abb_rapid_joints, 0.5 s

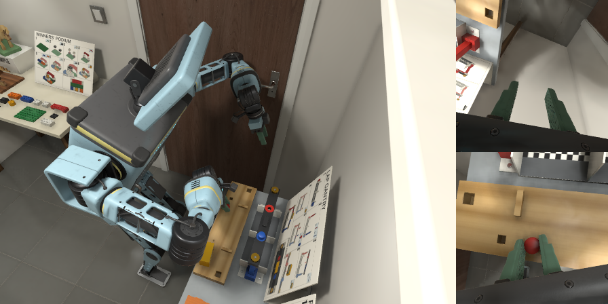R joints 116 13 -111 121 -128 74 98, 402 13 40, 39 14 -91, 34 -94 0, 22. L joints 119 64 -81 130 -105 89 -107, 469 275 213, 40 2 -91, -13 99 -4, 42. Torso joints 399. Base. Camera 581 -594 1030, -20 66 -73, 94 33 4
T_ROB_R: MoveAbsJ [115.7,13.0,-111.4,121.0,-128.4,74.0,97.8], vmax, fine, tool0;
T_ROB_R: g_MoveTo 22.2;
T_ROB_L: MoveAbsJ [118.9,64.2,-80.9,130.1,-104.8,88.6,-106.9], vmax, fine, tool0;
T_ROB_L: g_MoveTo 42.0;
Set_torso [398.7];
Set_base [0.0,0.0,0.0];

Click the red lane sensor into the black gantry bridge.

T_ROB_R: MoveAbsJ [118.7,14.1,-108.0,122.6,-123.9,75.6,96.1], vmax, fine, tool0;
T_ROB_R: g_MoveTo 0.0;
Set_base [-0.1,-0.2,0.0];
